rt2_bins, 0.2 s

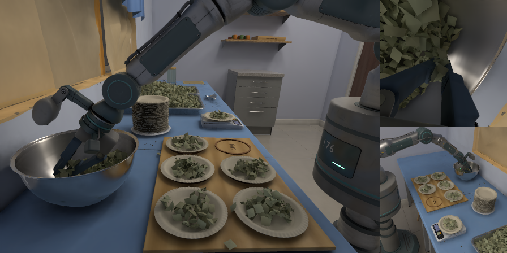R 892 71 64, 62 5 -78, 78 7 63, 6. Base. Camera 617 531 342, -6 -94 -33, -100 5 3

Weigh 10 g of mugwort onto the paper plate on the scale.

0 122 127 153 129 112 129 232 128 128 128
